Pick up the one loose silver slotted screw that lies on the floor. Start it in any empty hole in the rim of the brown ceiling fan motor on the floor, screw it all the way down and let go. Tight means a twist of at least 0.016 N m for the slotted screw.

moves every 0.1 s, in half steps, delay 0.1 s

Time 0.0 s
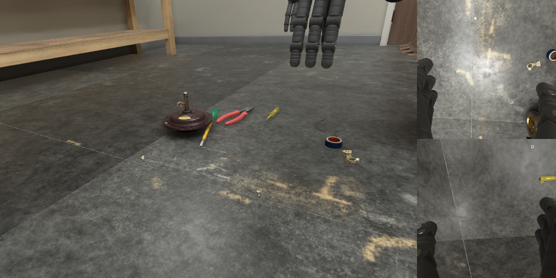C525 R589519549500600500449500414126t500425645i523574647m500574647r477574647e659490508 L546518370500600500551500586126t500576645i523426647m500426647r477426647e592424307

hold
Li500498499r500498499
Li500490495r500490495
Li500486493r500486493
Li500480489r500480489
Li500485491r500485491
Li500487491r500487491
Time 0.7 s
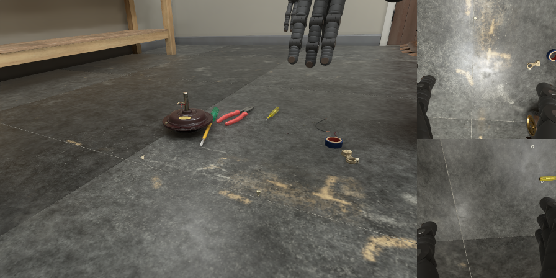C525 R589519549500600500449500414126t500425645i523574647m500574647r477574647e659490508 L546518370500600500550500586126t500576645i523408638m500426647r477408638e592424307

Li500492493r500491493
Li500494495
Lt500499500m500501500
R498500501 L497500499500508500500t500491500m500509500
R497500503 L494502500497522499500t500488500m500512500
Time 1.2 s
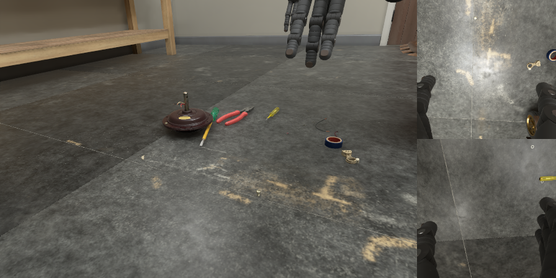C525 R589519549500600500450500414126t500425645i523574647m500574647r477574647e659490508 L546518370500600500551500586126t500575645i523397629m500427647r477398630e592424307

R493498504 L488504502497534497500t500489500m500511500
R491498505 L484506503494546495500t500491499m500511499
R489500506 L482506502492556496500t500493500m500511500
R488500508 L480510502492562496500t500494500m500511500
R488498508 L477512501491562497500t500494500m500512499
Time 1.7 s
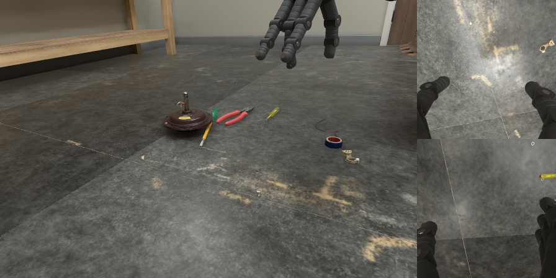C525 R587519550500600500450500414126t500425645i523574647m500574647r477574647e657489509 L541519370503600495582501558096t500560645i523397629m500446647r477399630e599450311

R488498508 L478510503489562499500t500493499m500512495
R487500506 L478510503490562501500t500492499m500512490
R487500506 L479512500492562501500t500492500m500513486
R488500508 L479512500492562501500t500491498m500511489
R488498508 L482510502490562503500t500491495m500510494
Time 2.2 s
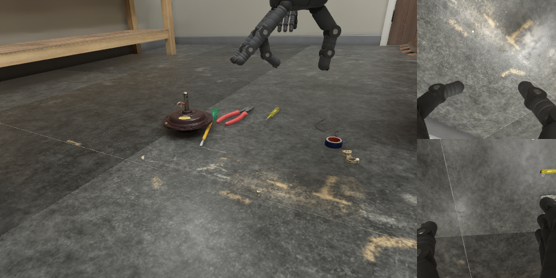C525 R583519552500600500450500414126t500425645i523574647m500574647r477574647e654486511 L535523370498599486600502501065t500550645i523397629m500467634r477399630e601468322

R489498506 L484510501490560503500t500490491m500510498
R491498505 L487508500493550504500t500490488m500513499
R493500504 L490504501495536504500t500488488m500506499
L496500501498518501500t500490492m500505500
Lt500492496m500503500
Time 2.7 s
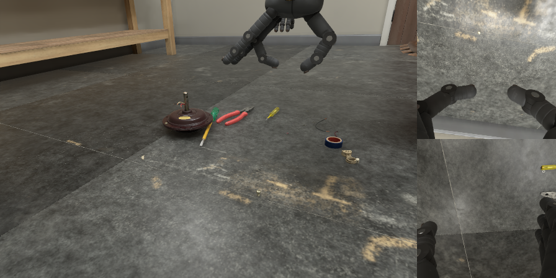C525 R581519554500600500450500414126t500425645i523574647m500574647r477574647e652484512 L531525371488598482590503457034t500533631i523397629m500481630r477399630e603473325

Lt500494499
L500500500t500495500
Lt500493501
hold
R500504500 L500504500t500495500
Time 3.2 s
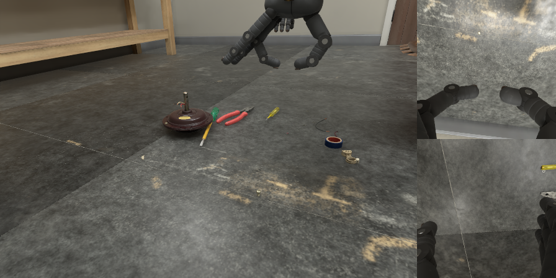C525 R581519554500600500450500414126t500425645i523574647m500574647r477574647e652484512 L531525370488598483590503457022t500524629i523397629m500484630r477399630e603472325

R500514500e500514500 L500514500t500495500e500516500
R500526500e498530501 L500526500t500499499m500503499r500499499e499528498
R500536500e498540501 L500536500t500497498i500503502m500508497r500501501e499538498
R500544500e500542500 L500544500t500500499i500501500m500501499r500499499e503544501
R500550500e502542499 L500550500t500498500i500499499m500497501r500498498e506548505
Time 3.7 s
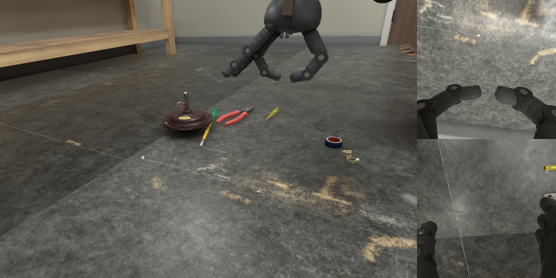C525 R580526554500600500450500414126t500425645i523574647m500574647r477574647e652490512 L531532370488598483590503457013t500519628i523399631m500488629r477399631e603478325

R500546500e502540499 L500546500t500499501m500496502e503544503
R500540500e500540500 L500538500e502540499
R500538500e500540500 L500538500e499538498
R500538500e500540500 L500540500r500497497e500540500
R500538500e500540500 L500540500e502540499
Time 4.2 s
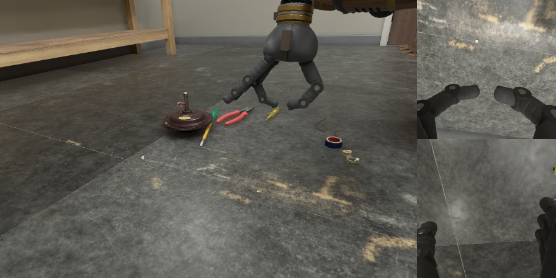C525 R581539554500600500450500414126t500425645i523574647m500574647r477574647e652501512 L531545371488598483590503457016t500518629i523397629m500484631r477399631e604490326

R500538500e500540500 L500536500e499538498
R500538500e500540500 L500536500e499538498
R500538500e500540500 L500538500e500540500
R500538500e500540500 L500538500e500540500
R500538500e500540500 L500540500e500540500
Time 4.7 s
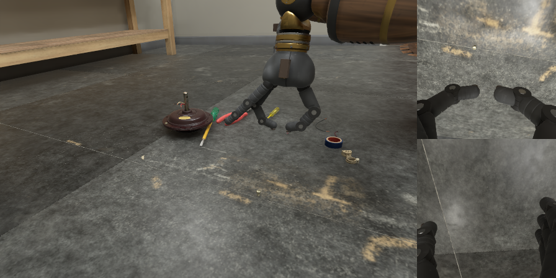C525 R581549554500600500450500414126t500425645i523574647m500574647r477574647e652513512 L531555371488598483590503457016t500518629i523397629m500484631r477399631e604502326

R500538500e500540500 L500540500e502540499
R500538500e500540500 L500540500e502540499
R500538500e500540500 L500538500e499538498
R500536500e498540501 L500534500e499536496
R500528500e496538501 L500526500e496532493
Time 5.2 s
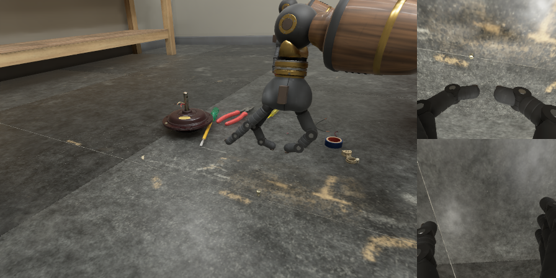C525 R581560554500600500450500414126t500425645i523574647m500574647r477574647e652524512 L531566371488598483590503457015t500518629i523397629m500484631r477399631e604513326

R500516500e498524501 L500516500e496520495
R500504500
hold
hold
hold
hold
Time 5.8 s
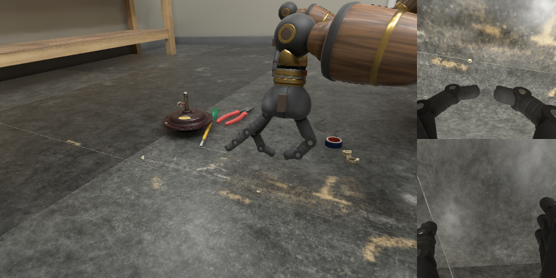C525 R580564554500600500450500414126t500425645i523574647m500574647r477574647e652529512 L531570371488598483590503457015t500518629i523397629m500484631r477399631e603517325

L490512501
L480526502
L473538502
L470544503
L472546505
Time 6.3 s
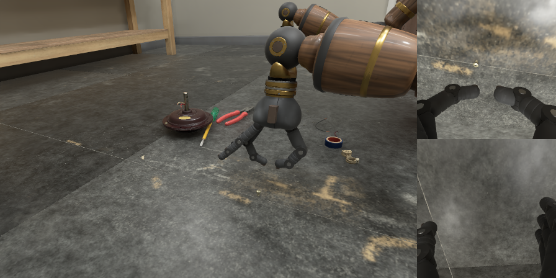C525 R580564554500600500450500414126t500425645i523574647m500574647r477574647e652529512 L527575371489598483590503457015t500518629i523397629m500484631r477399631e603522331

L478540505499502503500
L486530502
L492520501
L496508499
L498502501
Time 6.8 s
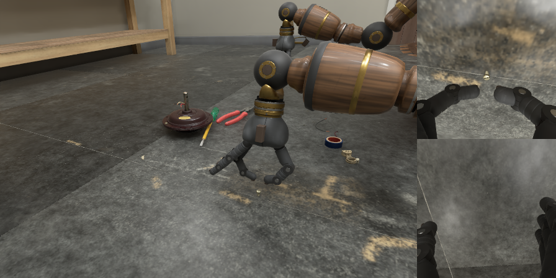C525 R580564554500600500450500414126t500425645i523574647m500574647r477574647e652529512 L522585372488598482590503456015t500518629i523397629m500484631r477399631e603528339

hold
hold
L497512499
L494524495502498499500
L497526497
L499520498
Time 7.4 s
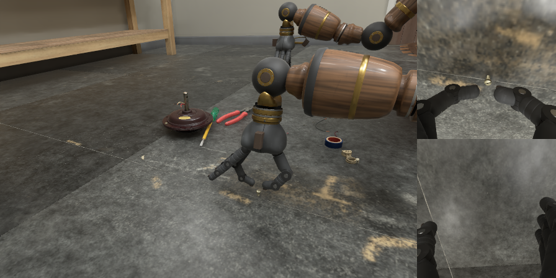C525 R580564554500600500450500414126t500425645i523574647m500574647r477574647e652529512 L521589371488598483590503457015t500518629i523397629m500484631r477399631e603529341

L499514498
L500508500
hold
hold
Lt500496500m500504500r500498498
Lt500495500m500505500
